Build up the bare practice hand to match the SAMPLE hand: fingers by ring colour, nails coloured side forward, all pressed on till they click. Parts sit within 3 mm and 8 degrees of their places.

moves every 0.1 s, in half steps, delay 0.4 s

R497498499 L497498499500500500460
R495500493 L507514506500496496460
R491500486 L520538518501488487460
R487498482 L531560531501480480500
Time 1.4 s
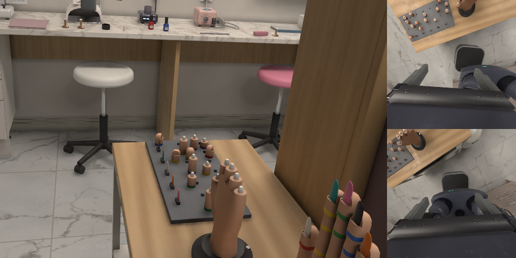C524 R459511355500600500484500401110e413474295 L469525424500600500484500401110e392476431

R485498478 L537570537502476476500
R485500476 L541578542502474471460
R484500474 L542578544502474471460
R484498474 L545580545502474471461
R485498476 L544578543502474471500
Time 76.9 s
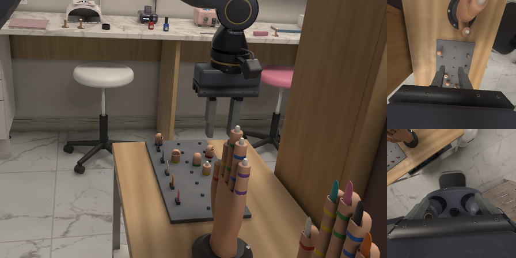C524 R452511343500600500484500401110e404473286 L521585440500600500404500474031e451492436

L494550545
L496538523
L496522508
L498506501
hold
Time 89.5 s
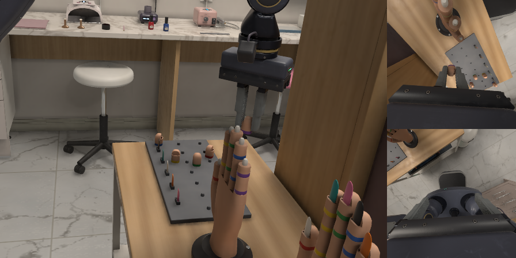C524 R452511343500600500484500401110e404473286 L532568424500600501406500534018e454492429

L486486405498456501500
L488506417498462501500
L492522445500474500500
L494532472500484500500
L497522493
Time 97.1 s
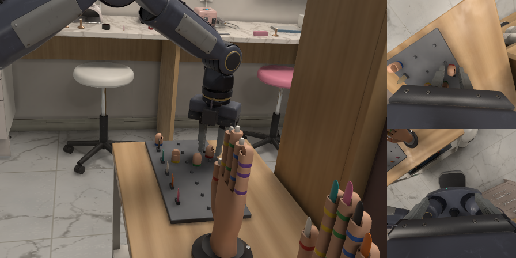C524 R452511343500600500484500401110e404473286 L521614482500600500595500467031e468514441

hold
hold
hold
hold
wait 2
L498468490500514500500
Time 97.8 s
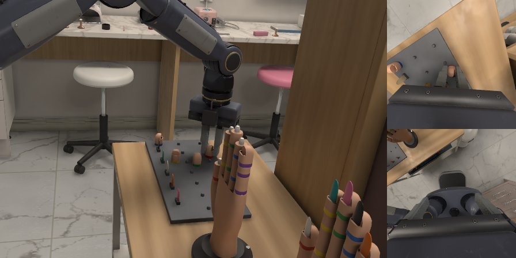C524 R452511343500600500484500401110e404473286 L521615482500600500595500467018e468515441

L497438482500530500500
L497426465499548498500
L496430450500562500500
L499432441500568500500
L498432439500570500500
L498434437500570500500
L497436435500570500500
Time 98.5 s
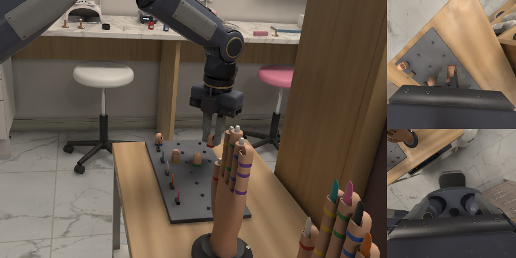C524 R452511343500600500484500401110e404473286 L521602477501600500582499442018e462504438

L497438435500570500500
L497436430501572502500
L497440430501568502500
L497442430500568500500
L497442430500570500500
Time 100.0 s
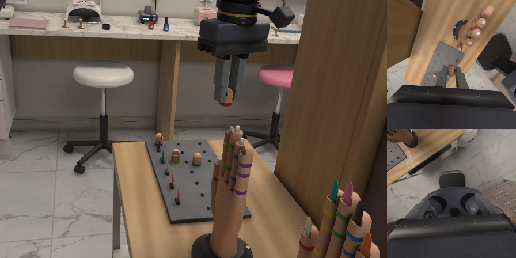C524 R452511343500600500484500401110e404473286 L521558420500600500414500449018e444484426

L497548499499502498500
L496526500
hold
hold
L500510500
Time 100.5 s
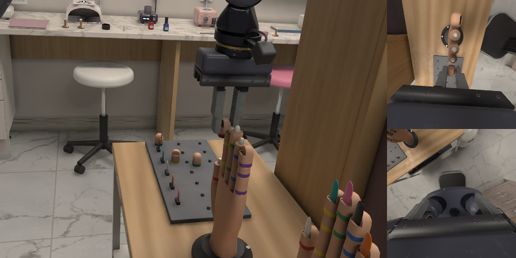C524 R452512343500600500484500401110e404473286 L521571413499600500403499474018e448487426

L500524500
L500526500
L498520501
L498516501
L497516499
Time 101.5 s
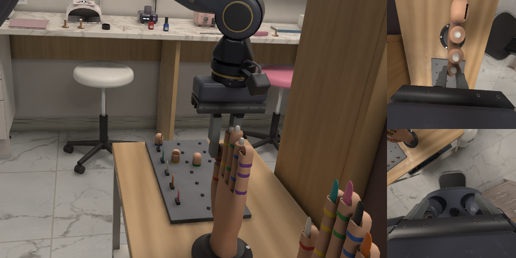C524 R452511343500600500484500401110e404473286 L521580413500600500403500474018e451489427

L498520501
L498512501
L498504501
L498498501
L500494500
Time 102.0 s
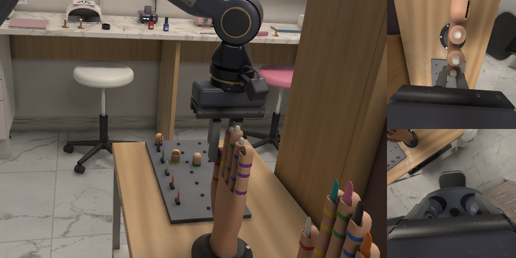C524 R452511343500600500484500401110e404473286 L521582413500600500403500474018e452489427

hold
hold
L497498499500500500500
hold
hold
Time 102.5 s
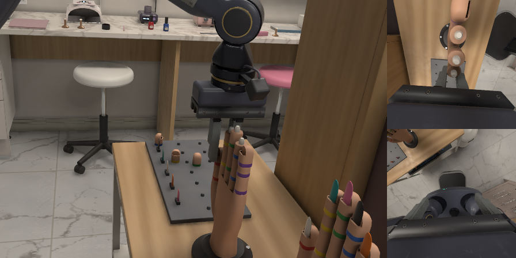C524 R452512343500600500484500401110e404474286 L521582413499600500403499474018e452489427

hold
L497498499500500500510
L497498499500500500508
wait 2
L498488501
L500462500
L498452511499502498505
L494478541
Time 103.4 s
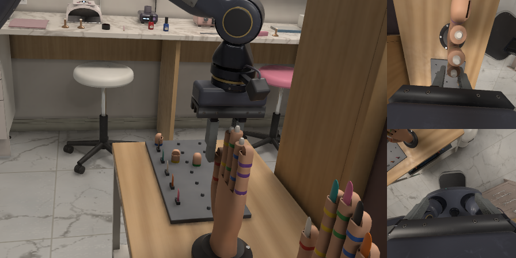C524 R452511343500600500484500401110e404473286 L521582413499600500403499474027e452489427

L489510568500504500500
L487532584500506500500
L486540589502506499500
L485544591502506499500
L487546590
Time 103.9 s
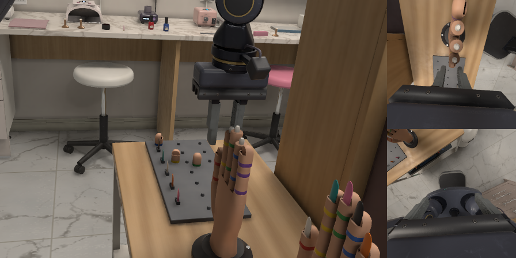C524 R452511343500600500484500401110e404473286 L520576420500600499403500475031e448488429

L486546589499504498500
L486546589499506498500
L486548589502506499500
L489548583502506499500
L488546575
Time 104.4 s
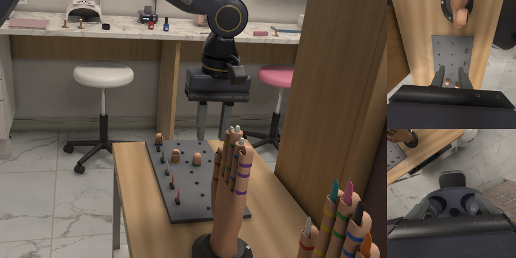C524 R452511343500600500484500401110e404473286 L517588444500600500402500480031e448492438

L489542562500504500500
L491538540
L496528518
L498514505
hold
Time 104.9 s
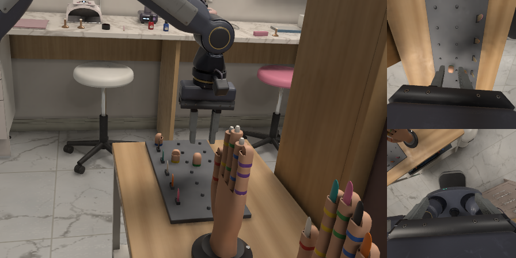C524 R452511344500600500484500401110e404473286 L513602468500600499401500486031e451500447

hold
hold
hold
L497514499502502499500
L497530497502504499500
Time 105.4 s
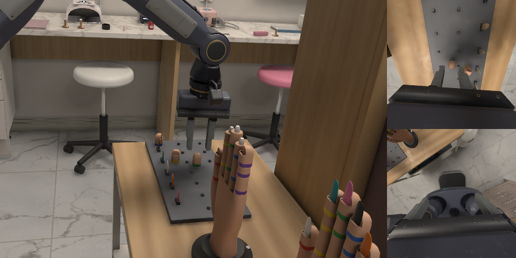C524 R452511343500600500484500401110e404473286 L513606471500600500401500486031e453503448

L497534497
L499528498
L497516499
L497506499
L497502499
hold
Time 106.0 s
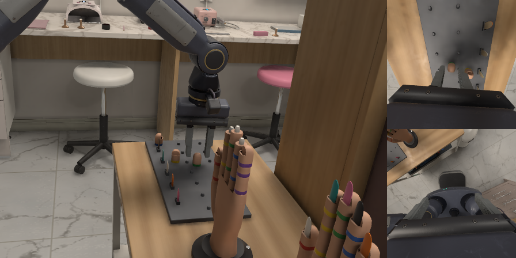C524 R452511343500600500484500401110e404473286 L513613470500600500401500488031e455506449

hold
L499498498500500500469
hold
hold
hold
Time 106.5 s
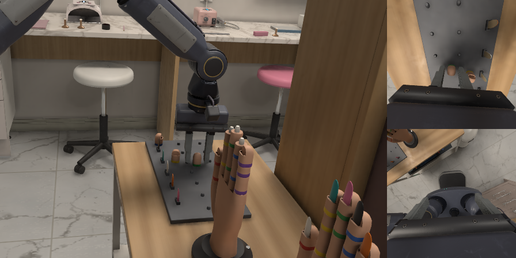C524 R452511343500600500484500401110e404473286 L513615471500600500401500488031e455507450

hold
hold
hold
L497496499
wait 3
L500472487500492500500
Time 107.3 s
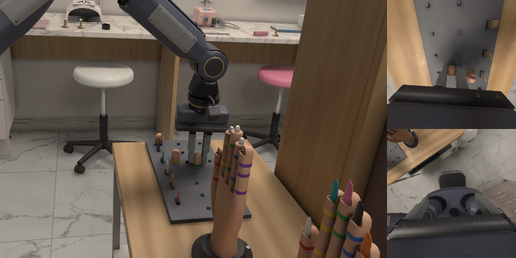C524 R452511343500600500484500401110e404473286 L513615470500600500401500488018e455507450

L502444476500480500500
L506428453500466500500
L508430435500454500500
L508428424500446500500
L508428424500446500500
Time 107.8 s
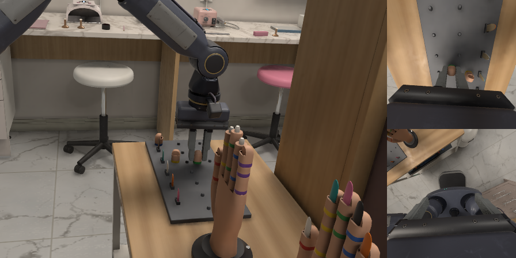C524 R452511343500600500484500401110e404473286 L514607467500600500403500478018e454503447

L510430424500446500500
L508432424498448501500
L510430424498446501500
L509430422500446500500
L509432422500446500500
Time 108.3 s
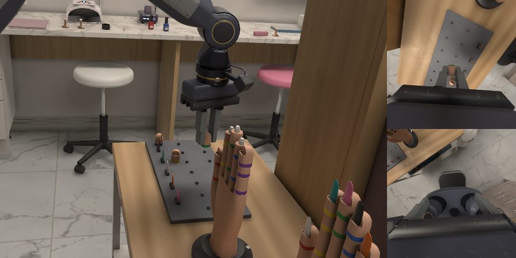C524 R452511343500600500484500401110e404473286 L517590449501600501422501438018e450492435

L509434422500446500500
L511434421500446500500
L511434421500446500500
L509436422498446501500
L509436422498446501500
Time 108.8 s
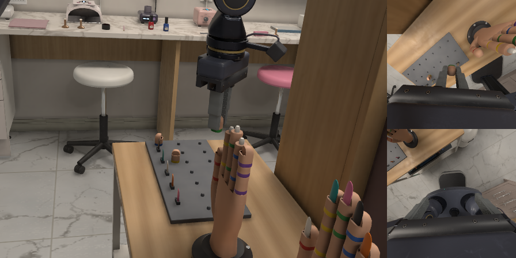C524 R452511343500600500484500401110e404473286 L520571428500600501462501407018e446485426

L509442428500452500500
L508452435500458500500
L504478454500470500500
L502498471500482500500
L500504489500492500500
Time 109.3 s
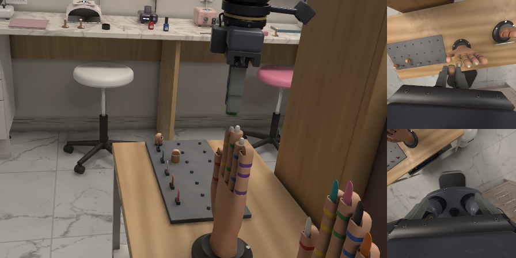C524 R452511343500600500484500401110e404473286 L523554407500600500511500401018e446483416

L499500496
hold
hold
L497512499499500498500
L497524499
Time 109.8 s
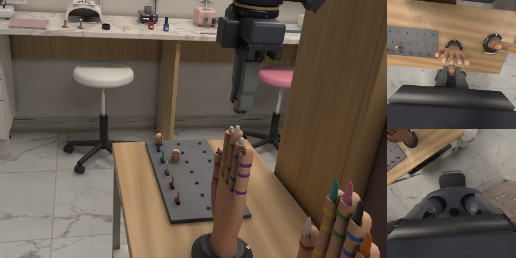C524 R452511343500600500484500401110e404473286 L524552400500600501526501404018e448483413

L498524501
L498520501
L497518499
L497514499
L497514499
L497520499498502501500
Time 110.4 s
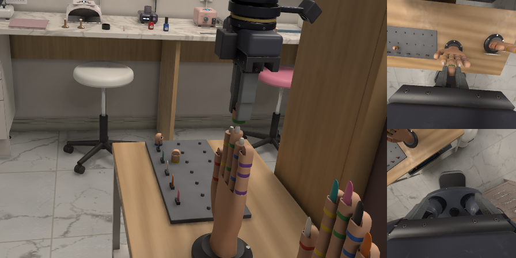C524 R452511343500600500484500401110e404473286 L524557400500600500526500404018e448483413

L497524499
L497526499
L497520499
hold
L497512499
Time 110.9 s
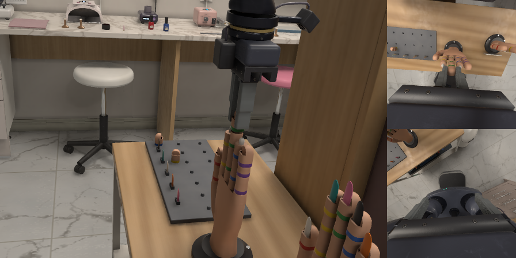C524 R452512343500600500484500401110e404473286 L524560400501600500526499403018e449484413

L497502499
L497498499
L497492499
hold
hold
L497498499
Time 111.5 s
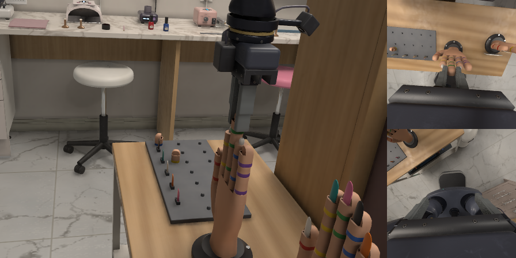C524 R452512343500600500484500401110e404474286 L524560400500600500526500403018e449484413

hold
hold
hold
L497498499500500500510
L497498499500500500508
hold
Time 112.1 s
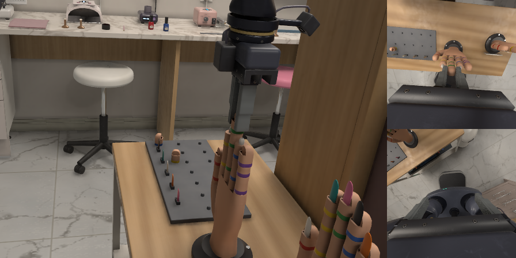C524 R452511343500600500484500401110e404473286 L524560400500600500526500403018e449484413

hold
L498496501500500500505
L498474501500498500500
L496446501
L488448524500490500500
L477474552500480500500
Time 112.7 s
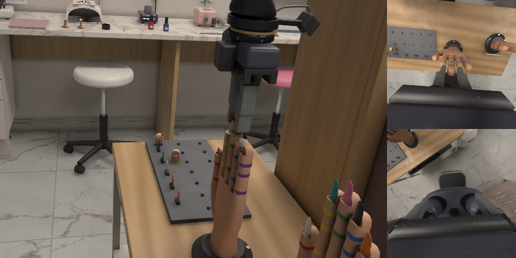C524 R452511343500600500484500401110e404473286 L524560400500600500526500403027e449484413

L471504575500472500500
L467526587500470500500
L465538588500468500500
L463542589502466499500
L465546588502468499500
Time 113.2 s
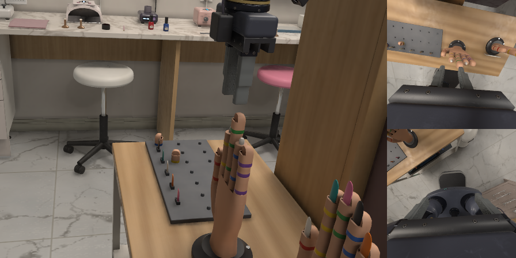C524 R452511343500600500484500401110e404473286 L520553413500600499541499409031e443481417

L466546585500468500500
L466548585500468500500
L466550585500468500500
L465550584500468500500
L465550584502468499500
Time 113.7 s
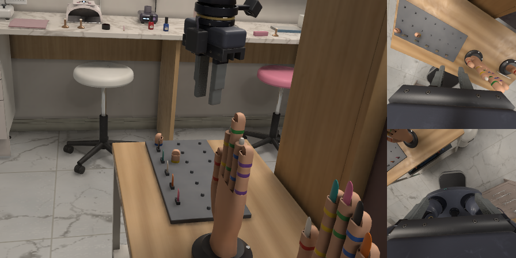C524 R452511343500600500484500401110e404473286 L511565435500600500565499424031e438480424

L467552583502466499500
L467554583500466500500
L467554583500468500500
L467554583502468499500
L468554580502468499500
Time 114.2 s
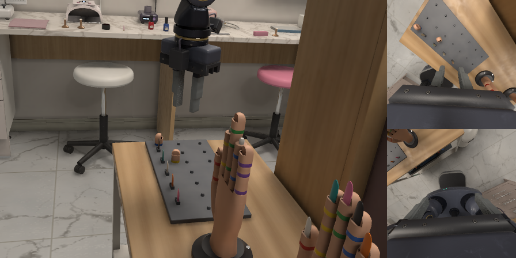C524 R452511343500600500484500401110e404473286 L502579458500600500585500447031e439483429

L466556581500468500500
L470554573500470500500
L473550566502472499500
L479544546502480499500
L486538526502488499500
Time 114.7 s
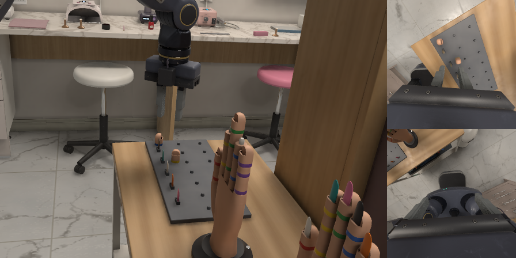C524 R452511343500600500484500401110e404473286 L493596483500600500598500479031e447491437

L493522511502494499500
hold
L497498499
L497498499500500500500
hold
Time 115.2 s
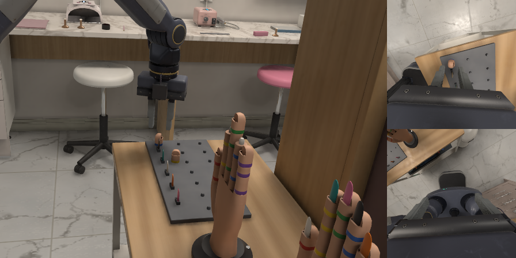C524 R452511343500600500484500401110e404473286 L489606492500600501600500492031e452498443

L499512498
L499528498498498501500
L497534499
L499528498
L497518497
L497508499
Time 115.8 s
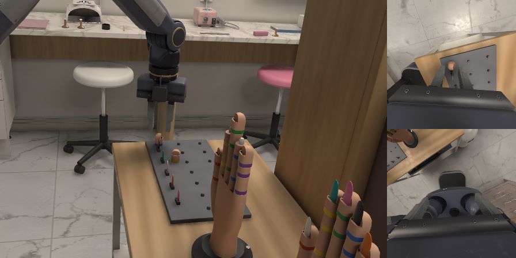C524 R452511343500600500484500401110e404473286 L489610492499600500600501493031e453500444

L497502499
hold
hold
L499498498499500498469
hold
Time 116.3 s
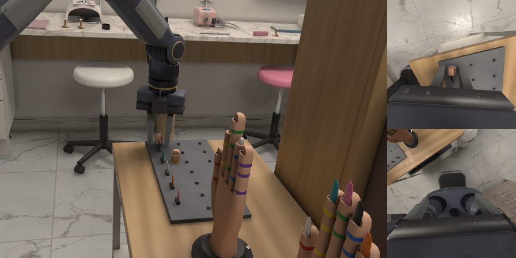C524 R452511343500600500484500401110e404473286 L489615492499600500600501493031e455503446

hold
hold
hold
hold
hold
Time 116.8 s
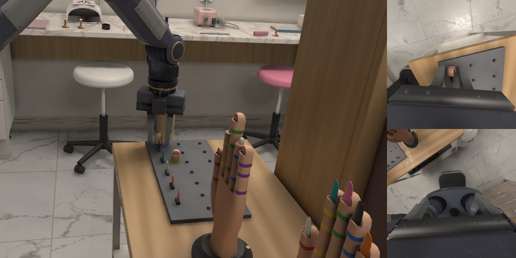C524 R452511343500600500484500401110e404473286 L489615492500600499600500493030e455503446

hold
L499466496502512499500
L501434491502526499500
L506416476500542500500
L512410459501558502500
L519412444501566502500
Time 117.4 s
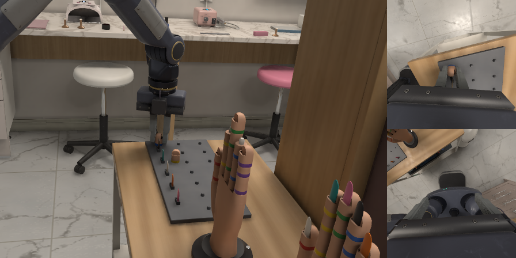C524 R453512344500600500484500401110e404473286 L489612492500600500599500490018e454501445

L522422434500566500500
L524430427500566500500
L526432422500566500500
L527436417498568501500
L528440417498568501500
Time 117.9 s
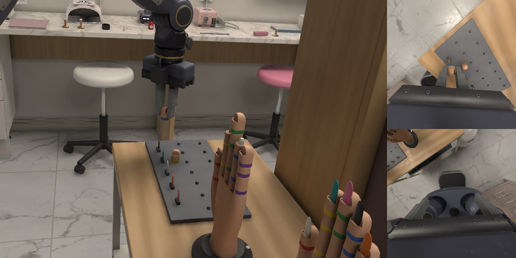C524 R452512343500600500484500401110e404473286 L495588478501600500577500436018e443488438

L530444414500566500500
L531446411500566500500
L529450412500566500500
L530452414500564500500
L529454412500564500500
